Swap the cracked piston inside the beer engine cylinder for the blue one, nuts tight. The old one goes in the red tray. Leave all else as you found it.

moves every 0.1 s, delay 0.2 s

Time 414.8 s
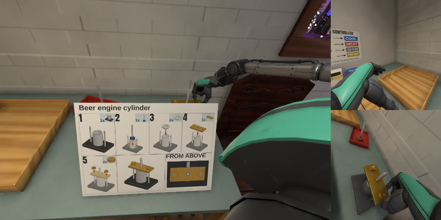C541 R543603386500600500435500576015t515526624i515569626m507545570r490541563l479539557e603527302 L379590269490568573587541473096t515512623i521394624m504394625r487393622l472396602e456608172 E459537

Rt485506500i515494500
Rt489508499i511492499
Rt497510499i503491499
Rt506512499i496489498
Rt510513499i493487497
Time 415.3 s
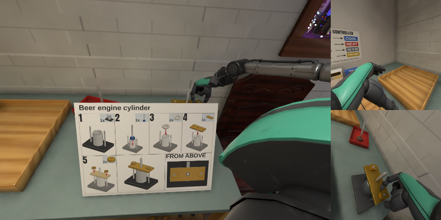C541 R543603386500600500435500576008t499531624i531563625m507545570r490541563l479539557e603527302 L379590269490568573587541473096t515512623i521394624m504394625r487393622l472396602e456608172 E459537

Rt511508499i494490497
Ri494491497
Rt512507498
Rt512508498i494491496
Rt512509497i494490496
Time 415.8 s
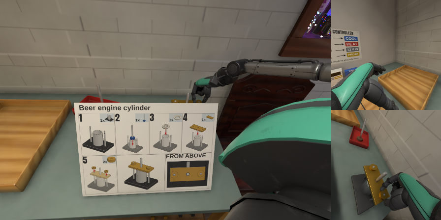C541 R543603386500600500435500576005t503533624i527561626m507545570r490541563l479539557e603527302 L379590269490568573587541473096t515512623i521394624m504394625r487393622l472396602e456608172 E459537

Rt512510497i493490496
Rt511511496i494489496
Rt510512496i495488496
Rt508513496i497487496
Rt503499500i497501500
